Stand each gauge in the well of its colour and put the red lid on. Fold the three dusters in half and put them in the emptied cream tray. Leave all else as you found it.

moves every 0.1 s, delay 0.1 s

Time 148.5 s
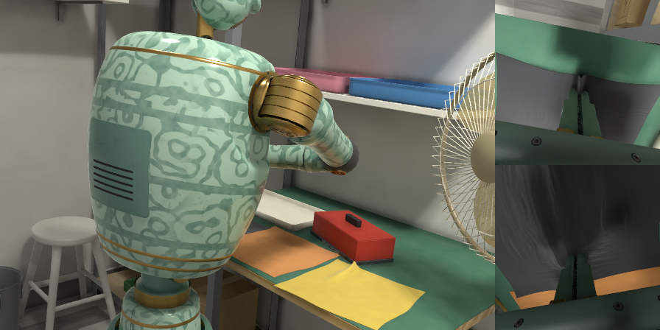C513 R502629603500600500577500563002e560560563 L472629638500600500577500564003e402557646

R500497499 L500497500
R500496499 L500495500
R500494500 L500494500
R500494500 L499494500
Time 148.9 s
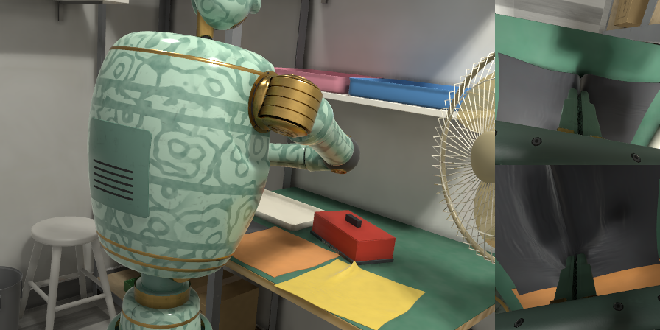C513 R502628603500600500577500563002e561559563 L472628638500600500577500564003e402556646

R500496499 L499496500
R500498499
L500499499
hold
hold
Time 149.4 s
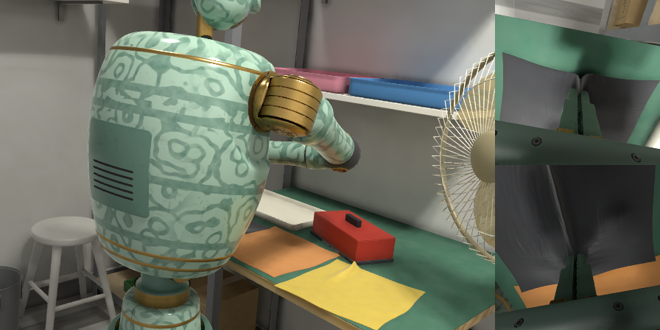C513 R502627603500600500577500563002e561559564 L472627638500600500577500564003e402556646

R500497500 L500497500
R500493500 L500493500
R500489499 L499489500
R500486499 L499486500
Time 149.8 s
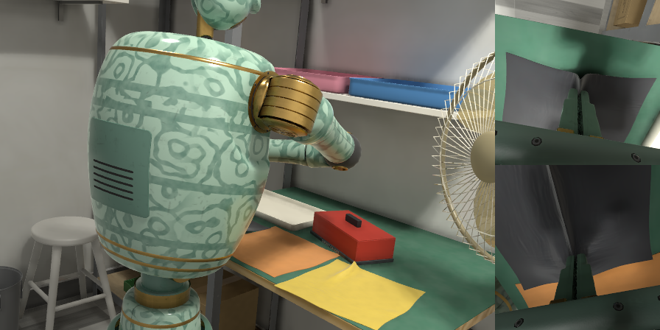C513 R502624603500600500577500563002e562557564 L472624638500600500577500564003e401554647

R499482499 L500482500
R500480499 L500480499
R500479499 L500479500
R500479500 L499479500
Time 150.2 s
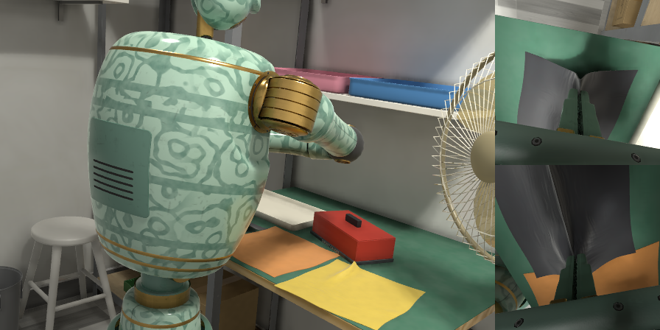C513 R502616603500600501578500563002e563552565 L472616638500600500577500564003e401551648

R500479500 L499480500
R500479499 L500480499500501500500
R500480499 L500479499
R500480499 L499479500
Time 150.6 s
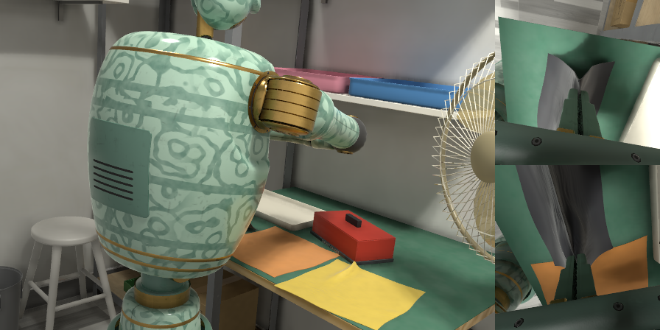C513 R502607603500600501578500563002e564547567 L472607638500600500578500563003e400546649

R499479499 L499479500
R499479500 L500480500
R500481500e500491502 L500482499
R500484499e500493502 L500484499
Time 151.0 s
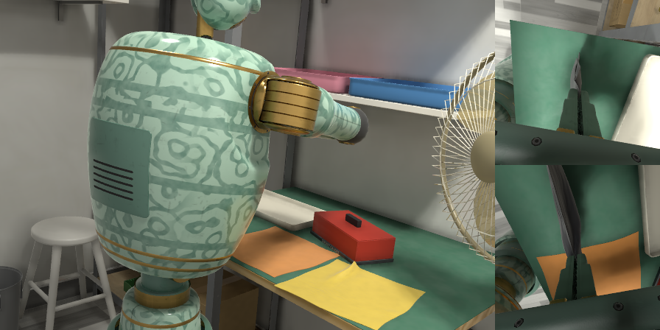C513 R502598604500600500578500563002e565542568 L472599638500600500578500563003e400542650

R500488499e500494502 L499487500
R500491500 L499491500
hold
hold
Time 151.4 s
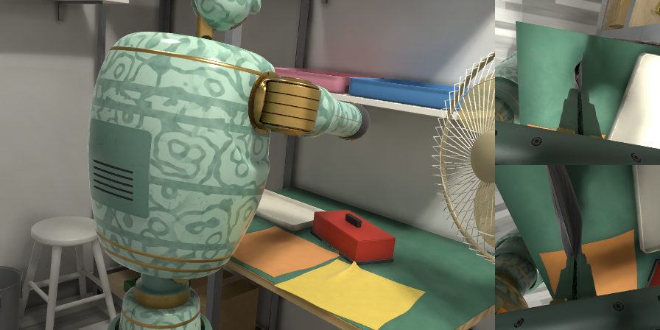C513 R502594604500600501578500563002e565540568 L472595638500600500578500563003e400540650

R500500499
hold
hold
hold
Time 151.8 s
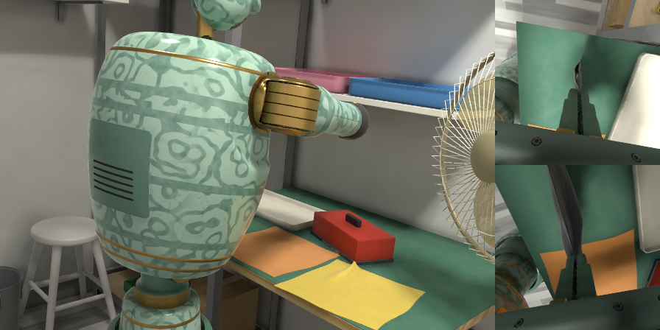C513 R502595604500600500578500563002e565540568 L472595638500600500578500563003e400540650

hold
hold
hold
hold
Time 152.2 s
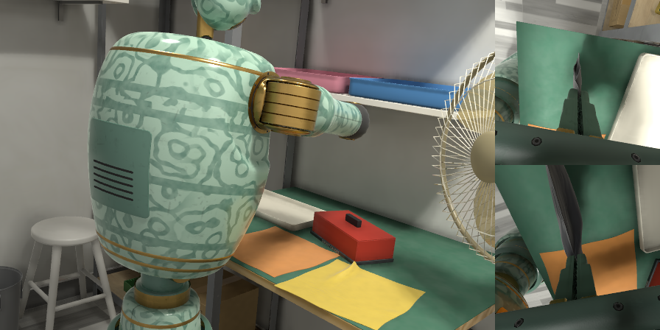C513 R502595604500600500578500563002e565540568 L472595638500600500578500563003e400540650

hold
hold
hold
hold
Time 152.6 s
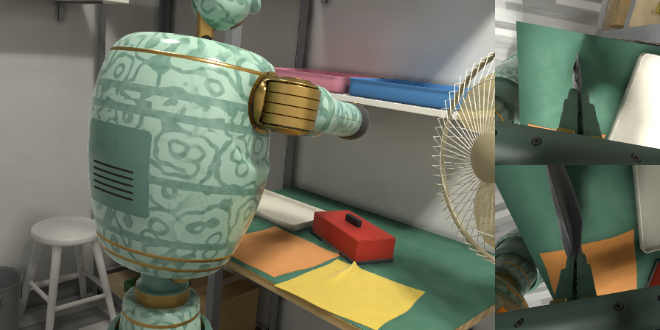C513 R502595604500600500578500563002e565540568 L472595638500600500578500563003e400540650

hold
hold
hold
hold
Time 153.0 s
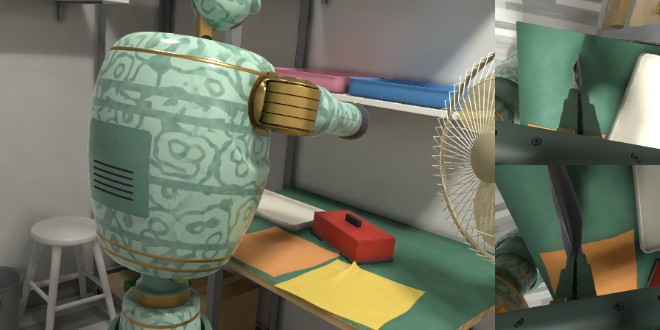C513 R502595604500600500578500563002e565540568 L472595638500600500578500563003e400540650

hold
B502500501
B507499504
B513498507
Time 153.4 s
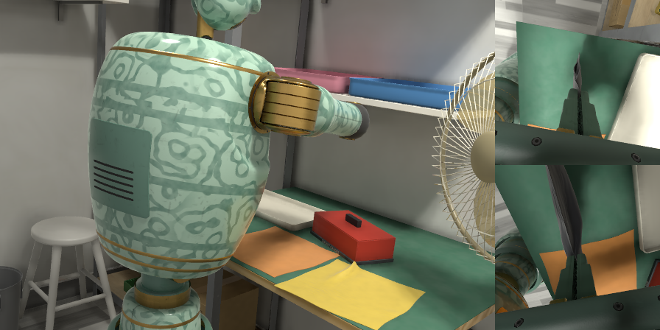C513 R502594604500600501577500563002e566540569 L472595638501600500577500564003e400540651

B516498509
B514499507
B508500504
hold
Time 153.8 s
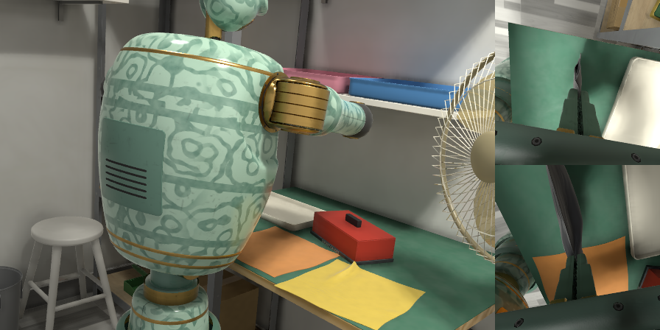C513 R505595610499600500576500565002e568540576 L474595643500600500576500565003e402540654

hold
L500499499
hold
hold
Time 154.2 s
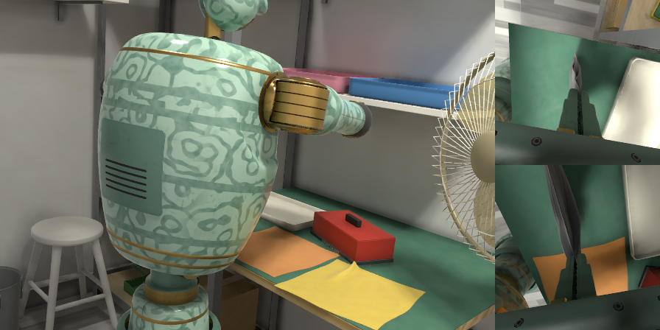C513 R505595609500600500576500565002e568540575 L474595643500600500576500565003e402540654

hold
hold
hold
hold
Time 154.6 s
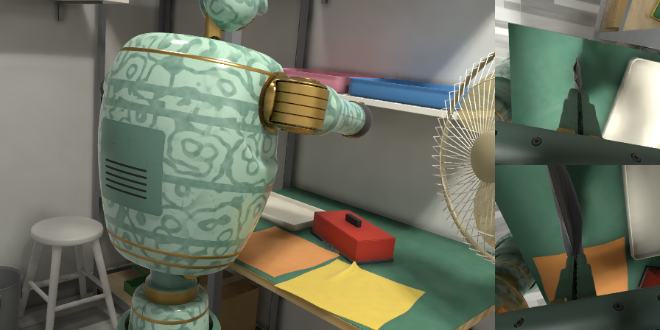C513 R505595609500600500576500565002e568540575 L474595643500600500576500565003e402540654

hold
hold
hold
hold
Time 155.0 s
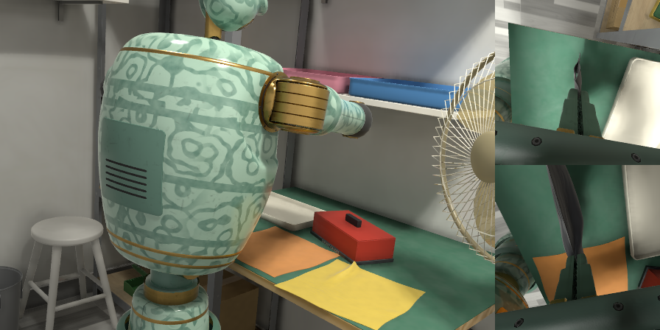C513 R505595609500600500576500565002e568540575 L474595643500600500576500565003e402540654

hold
hold
hold
hold
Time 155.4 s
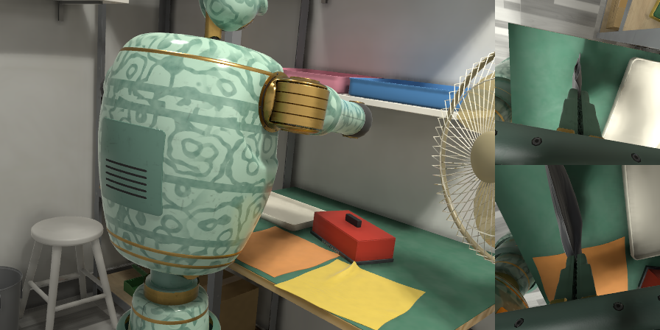C513 R505595609500600500576500565002e568540575 L474595643500600500576500565003e402540654

hold
hold
hold
hold
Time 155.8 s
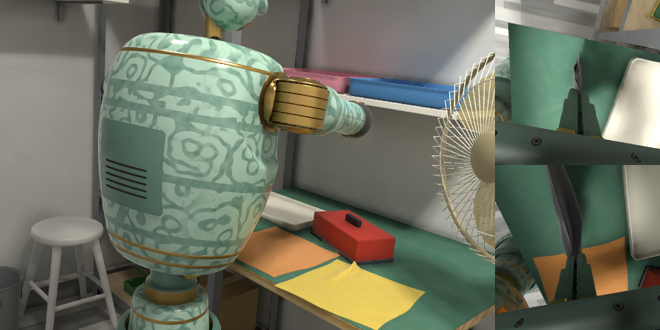C513 R505595609500600500576500565002e568540575 L474595643500600500576500565003e402540654

hold
hold
hold
hold
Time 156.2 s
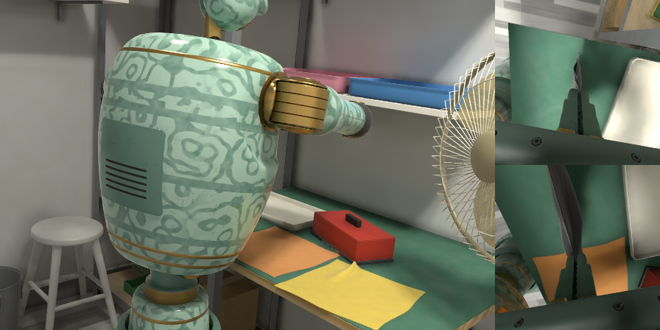C513 R505595609500600500576500565002e568540575 L474595643500600500576500565003e402540654

hold
hold
hold
hold
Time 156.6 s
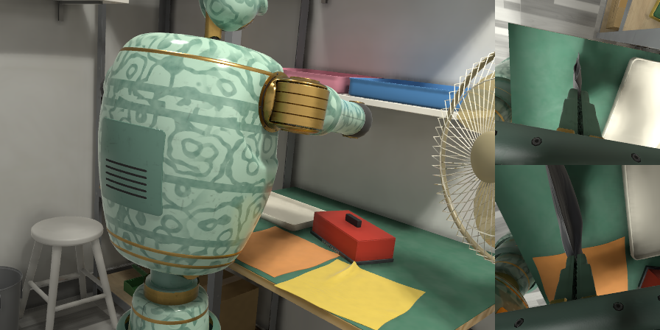C513 R505595609500600500576500565002e568540575 L474595643500600500576500565003e402540654

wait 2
R503500500 L503499500
R506499502 L506499501
R511499503 L511499503
R514499504 L514499504
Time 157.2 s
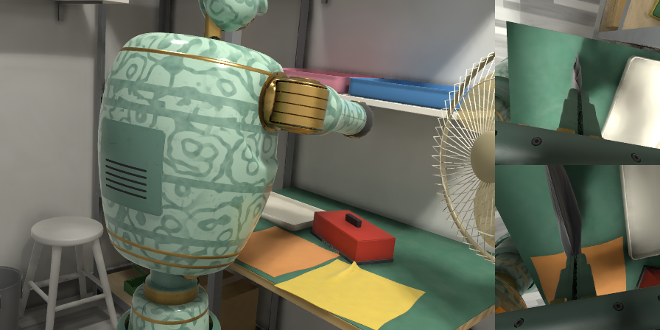C513 R507594610500600500576500565002e570539575 L476595644500600500576500565003e404541655

R518499505500499500500 L517499505500499500500
R520499506 L519499506
R521499506 L520499506
R521499506 L520499505
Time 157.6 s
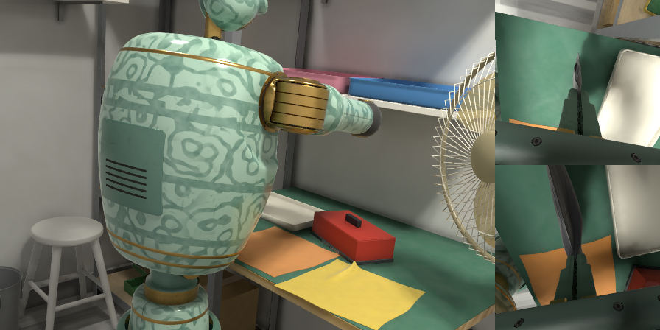C513 R515594613499600500575500566002e574538572 L484594646500600499575500566003e412541657

R521499506 L520498505
R520499506501499500500 L521498506500499500500
R520499506 L521499506
R520499507 L520500506501499499500
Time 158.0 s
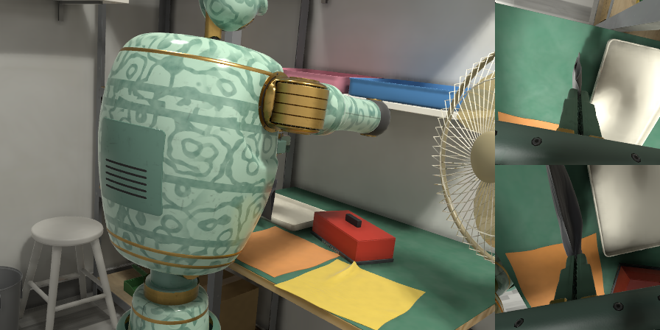C513 R524594616499600501575500566002e578537568 L493594649500600499575501566003e421542658

R520500507 L518501506501499499500
R518503507500499500500 L517503507
R516507508 L516507507
R514510509 L514511508
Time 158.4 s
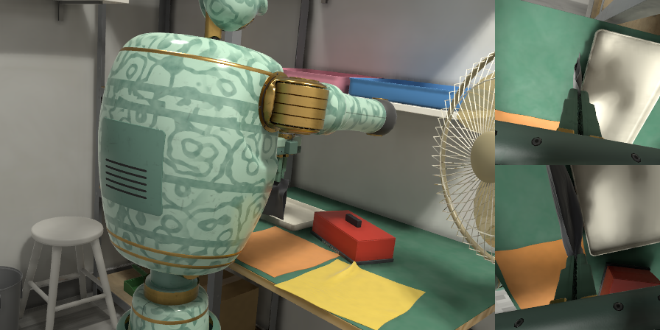C513 R532596620499600500574500567002e581536566 L500596652500600500574500567003e428543658

R512512510 L512513509
R512513510 L512513509
R512513510 L512512511
R512513511 L513512510
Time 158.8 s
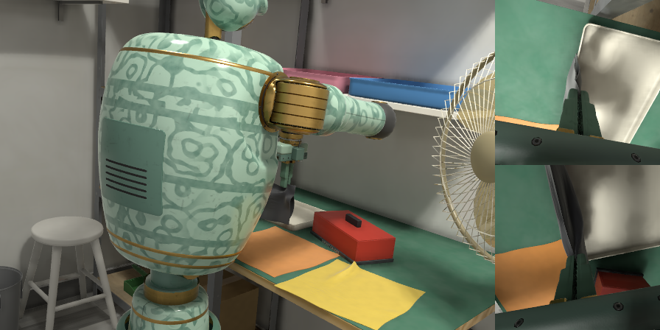C513 R537601624499600500574500567002e580539567 L505602657500600500574500567003e433547658

R512511510 L512510510
R510509509 L510508508
R508506506 L507506506
R505504504 L505505504
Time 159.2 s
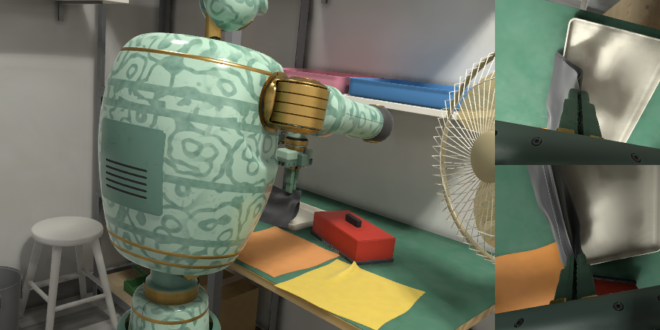C513 R542606628499600500574500567002e579540567 L510606661500600500574500567003e437549657

R502502502
L501500500
L500499500
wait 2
R502501501 L501501501
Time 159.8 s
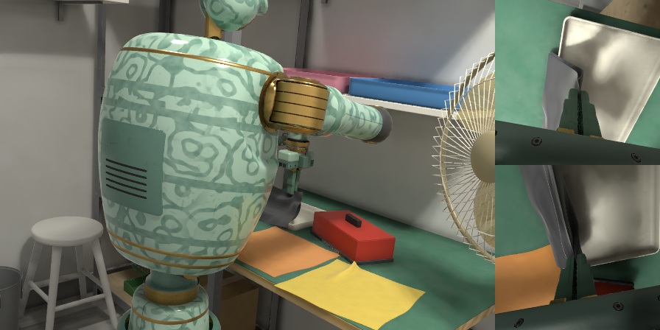C513 R542606629500600500574500567002e579541567 L510606662500600500574500567003e438550656

R504502503 L503502503
R505504505 L506504504
R507506506 L508505506
R509507507 L509507508
